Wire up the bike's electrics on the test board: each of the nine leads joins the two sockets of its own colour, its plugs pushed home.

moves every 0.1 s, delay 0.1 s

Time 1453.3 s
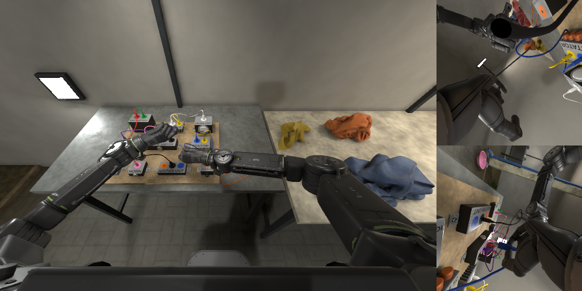C551 R465628347454540580411483458001t512530589i516547591m505538552r491536547l482535543e573592298 L450601361527496596405518528031t512491591i513430592m506464562r492466556l482467550e388596257 E500550

hold
L502499499
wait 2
L500499503
L500499510
L504499520
L509499528
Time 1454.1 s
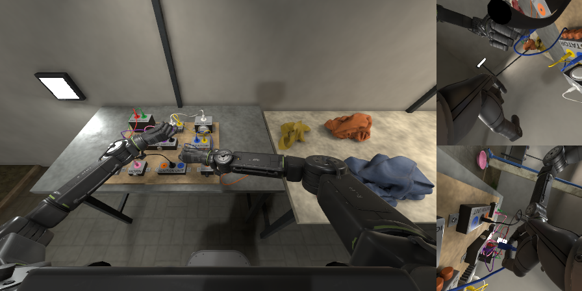C551 R465628347455540580411483458001t512530589i516547591m505538552r491536547l482535543e573592298 L450601364527496596405517528031t512491591i513430592m506464562r492466556l482467550e390597259 E500550

L512499530
L511499525
L507499516
L504499506
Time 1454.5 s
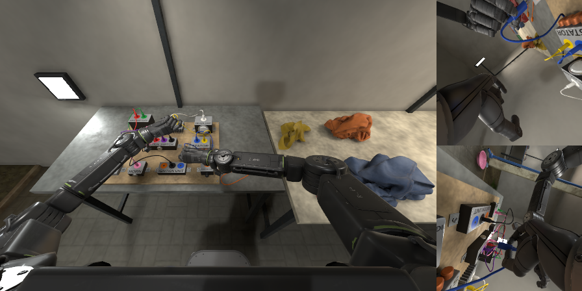C551 R465628346455540580411483458001t512530589i516547591m505538552r491536547l482535543e573592298 L453601372527496596406518528031t512491591i513430592m506464562r492466556l482467550e394597267 E500550

hold
Rt504515492
hold
hold
